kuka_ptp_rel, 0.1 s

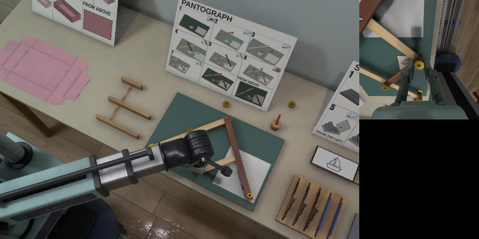R joints -46 90 65 65 0 -90 -138, 463 423 70, 0 0 -100, 6 -100 0, 22. Torso joints 605. Base. Camera 617 131 1239, -23 33 -92, 87 48 -5

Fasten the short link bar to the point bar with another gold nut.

PTP_REL {A1 0.02, A2 0.00, A3 -0.5, A4 -0.6, A5 0.03, A6 0.23, A7 12.66}
GRIP(0.2)
